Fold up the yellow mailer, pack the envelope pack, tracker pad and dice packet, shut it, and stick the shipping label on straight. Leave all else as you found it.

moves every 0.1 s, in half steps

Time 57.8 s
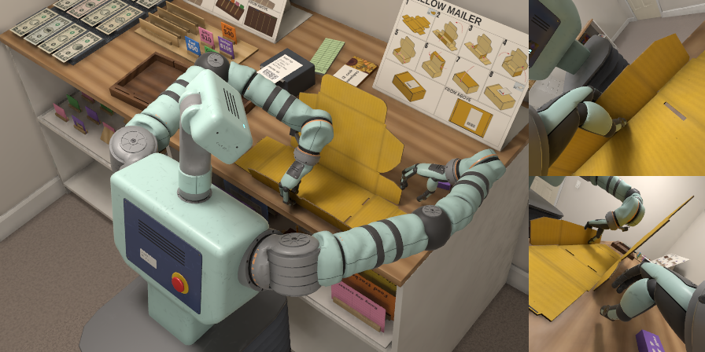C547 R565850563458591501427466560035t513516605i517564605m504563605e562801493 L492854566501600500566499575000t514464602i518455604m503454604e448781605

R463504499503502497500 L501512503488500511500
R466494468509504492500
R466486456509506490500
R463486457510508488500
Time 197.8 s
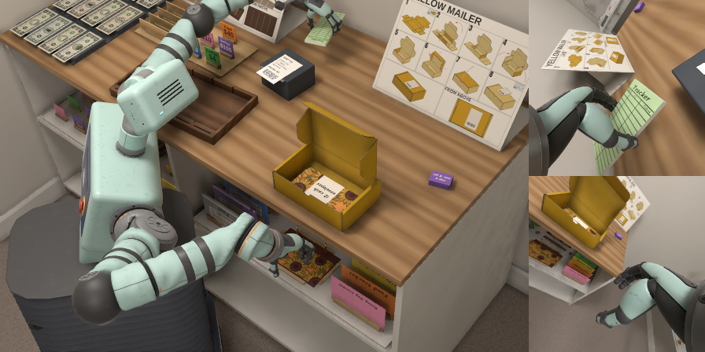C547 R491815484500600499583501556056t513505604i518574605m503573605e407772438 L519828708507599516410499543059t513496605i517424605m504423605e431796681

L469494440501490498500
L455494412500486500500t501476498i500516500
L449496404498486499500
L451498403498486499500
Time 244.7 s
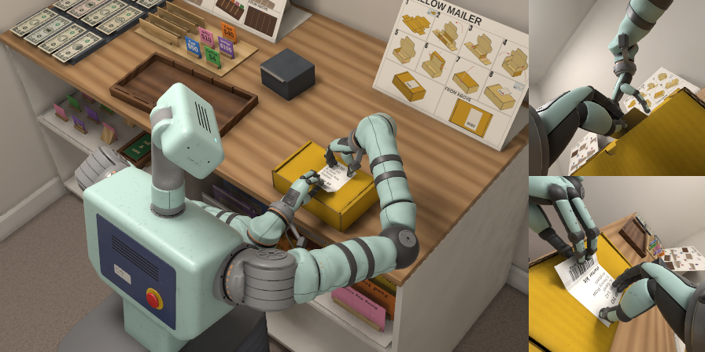C547 R523838574500600501428500569041t512512605i517566605m503565605e546810489 L509836559558548566475588459001t512467605i517455605m504452605e417854561

L497490497t500502499i500496500m500496500
L497492497t500508499i500491500m500493500
Rm501502501 Lt500508499
Rt502503500 Lt501507499
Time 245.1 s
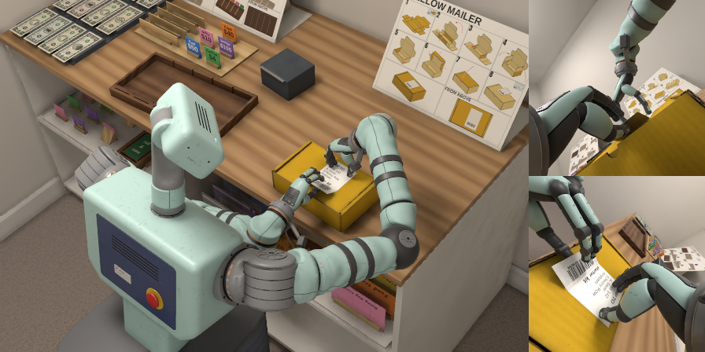C547 R523838574500600501428499569041t512512605i517566605m504565605e546811489 L509835559558548566475588459017t512476604i517447605m504446605e417854561

Lt501504499i501498500
Rm500502501 L497496497
L492494491t502501500
L485492487i500499501
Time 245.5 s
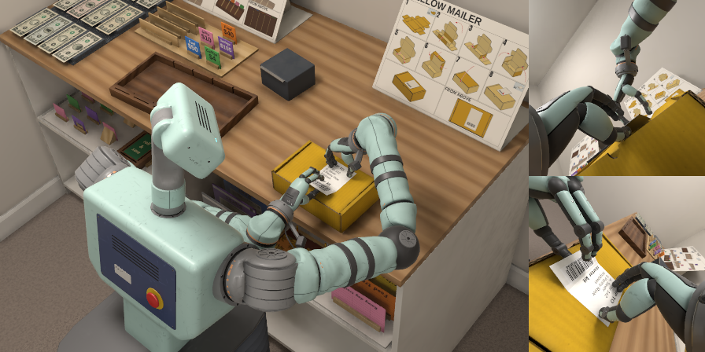C547 R523838574500600501428499569041t513512605i517566605m504565605e546811489 L508835558558548566475588459021t513480604i518446605m503445605e417854561

L483490482t501499501
R500510500t500503499 L481488479
L478488476t500496500
Rt497502499m499503501 L478490478t500495499
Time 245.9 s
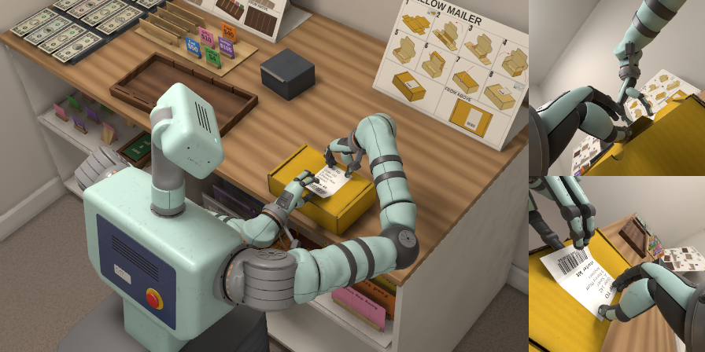C547 R523838574500600501428499569038t516515604i517566605m504565605e546811489 L505833555558547567475588459022t513480605i518445606m503445605e416856559

Rt497501500 L484492484t500494499
Rt496500500
Rt496499500m499503501 L497496497500498500500t500498500
Rt496498501
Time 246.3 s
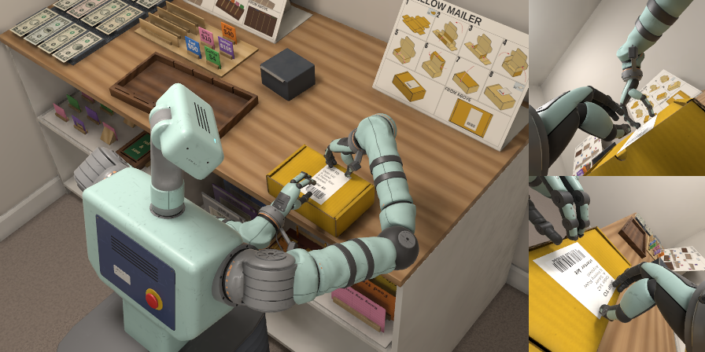C547 R523838574500600501428499569037t515516604i517566605m503566605e546811489 L503832553557547567476588459017t513475604i518445606m503445605e416857557

Lt499501500
Rt496497501
Rt495496501
L499500502
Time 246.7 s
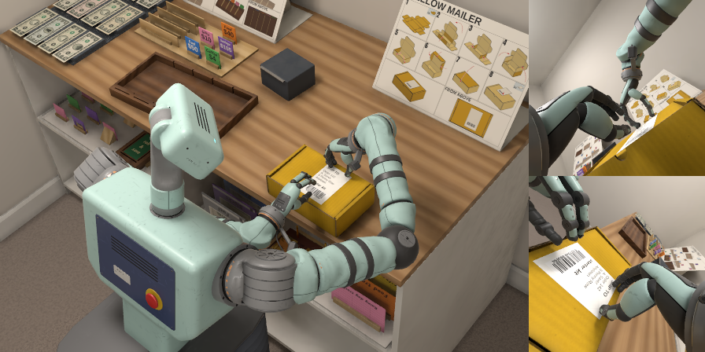C547 R523838574500600500428500569037t514516604i517566605m503566605e546811489 L503833553557547567476588459018t513476604i518445606m503445605e416857557

Rt495495500 L501500503
hold
Rt494494500m500502501
R503510499t494494500
Rt494494500
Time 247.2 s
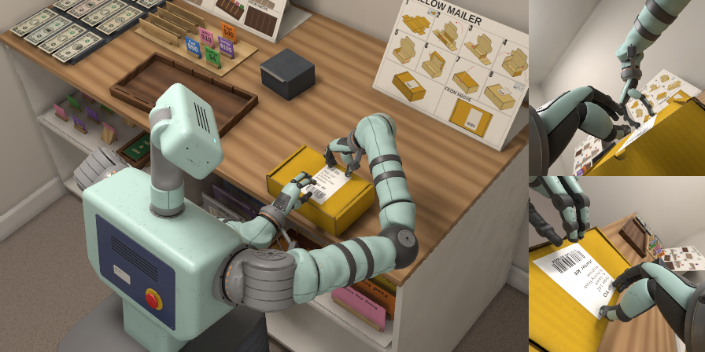C547 R523838574500600500428500569038t513515604i517566605m503566605e546811489 L503833553557547567476588459018t512476604i518445606m503445605e416857557

Rt494493500 L493492508499504502500e495494522
L479480521499512504500
Rm501503501 L471476531498518506500
Rt495493500 L474482536499524510500
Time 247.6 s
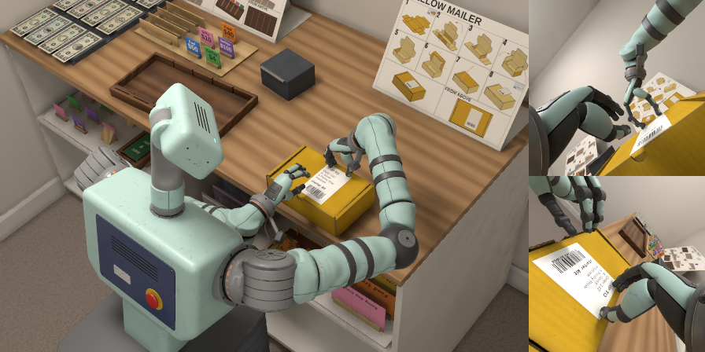C547 R523838574500600500428500569039t512514604i517566605m503566605e546811489 L499829558562550560468586461018t512476604i518445606m504445605e411855565

R501500498 L477490541498528512500t500501500i500499500m500499500
R497480495 L477492547498530512500e439450592
R484466484499498502500m500502501 L471488558498528512500t500503500i500497500m500497500e430432595
R466464468t503503500m500499500 L465486571497522510500e417418589
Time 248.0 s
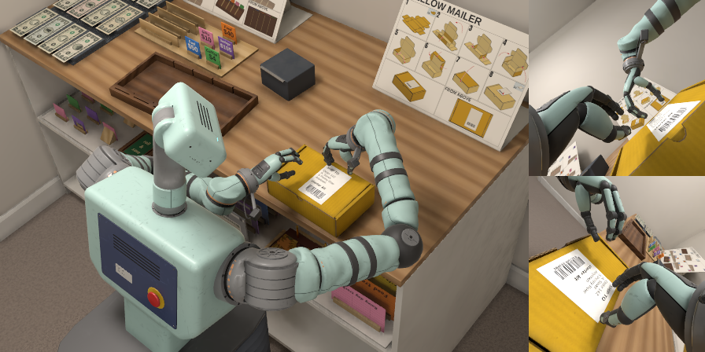C547 R522834572499600500428500569047t508508604i517566605m504568606e547809488 L495829568568557546453582468021t512477604i518444606m503444605e397844584

R453474456t504505500m500498499 L462486580495516509500t500505500i500496500m500495500e412410577
R447490448t504505500m500498499 L463486585495510509500e416412559
R448498446 L466488588496506507500t500504500i500496500m500496500e421412544
R448500446 L468488588498504508500t500504500i500496500m500497500e425412531
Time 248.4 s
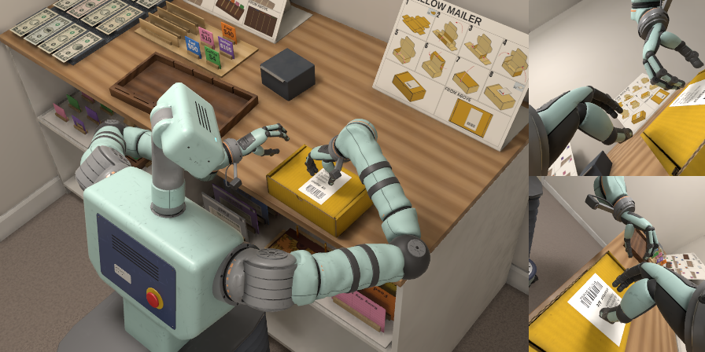C547 R511831562500600501427500569041t512512604i517566605m504566605e550809481 L486826586569563537445578469030t512482604i518440606m503439605e377824598

R461500458 L468488588498504508500t500504500i500496500m500496500e431412520
R479498479 L468488588496506507500t500504500i500496500m500496500e438416512
L474490567e456440505
L486496529e483476501
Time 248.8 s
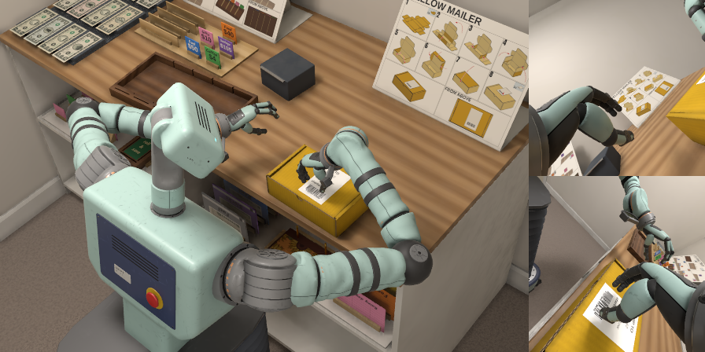C547 R506832556499600500427500569041t512513604i517566605m504566605e551810478 L479824605567567533441575470039t512486604i518435606m503435605e364807600

Le498496499
hold
hold
L501498498499500502500
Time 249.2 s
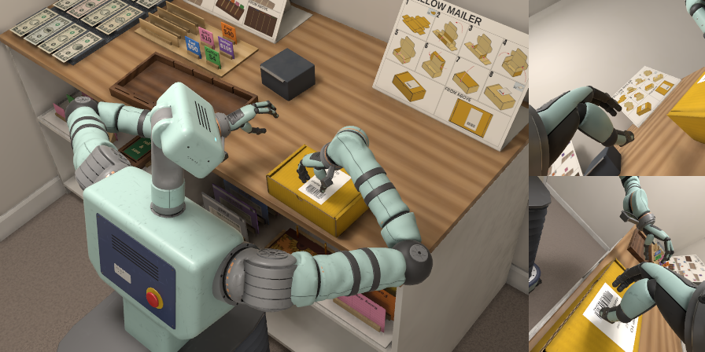C547 R506832556499600500427500569041t512513604i517566605m504566605e551809478 L479824605567567533441575470040t512487604i518435606m503434605e363806600

R501498498
hold
hold
hold
R498514499
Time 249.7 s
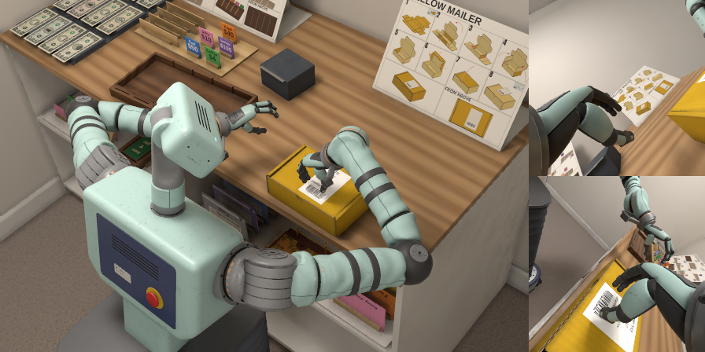C547 R506832556499600500427500569041t512513604i517566605m504566605e551809478 L479824605566567533440574469040t512487604i518435606m503434605e364805600

R497528501
R497526501
R498518499 L499496497
R499514497
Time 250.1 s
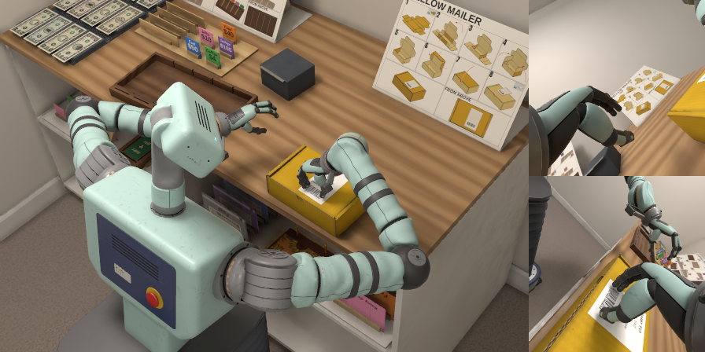C547 R506838557499600500427500569041t512513604i517566605m504566605e550813477 L479824605566567533440574469040t512487604i518435606m503434605e364805600

R502510501
R512506510
R523506520
R531506529
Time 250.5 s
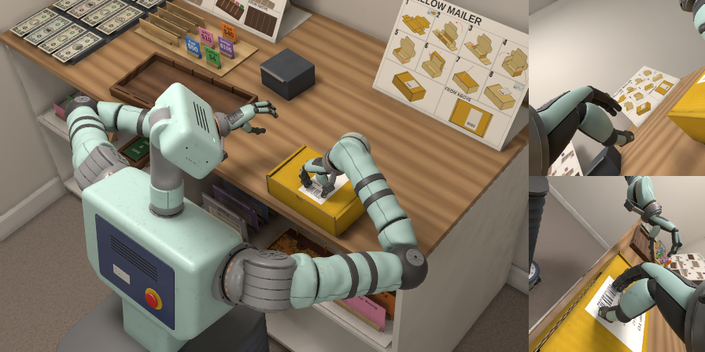C547 R508838559499600500427499569040t515513604i517566605m504565605e549813479 L478824605566567533440574470040t512487604i518435606m503434605e364805600

R533508529m499500501
R531508529t496500500
R531508527t496500500m499501501
R531510527t495500500
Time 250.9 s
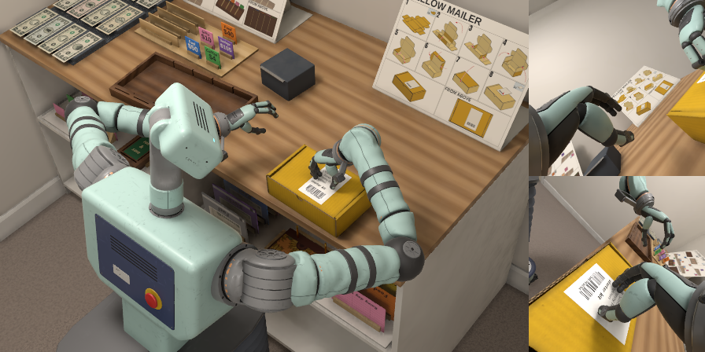C547 R514838566499600500427499569039t516514604i518566605m504564604e548812483 L479824605566567533440574469040t512487604i518435606m503434605e364805600

R533510527t494499500
R533510529t493499501m500503502
R529508526
R520494515t493499501
